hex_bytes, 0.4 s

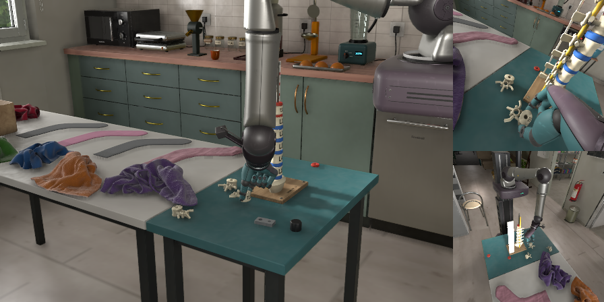R 45 527 1235, -29 95 15, 43 -1 90, 14, tips 15 26 124, 15 67 125, 6 43 64, -9 41 57, -22 41 52. Base. Camera 561, 0 32 95, 100 1 0

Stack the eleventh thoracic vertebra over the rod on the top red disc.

97C80E35F800800800FFB80080080080080080080080D7F97F48097F77FB80E7F1800800800
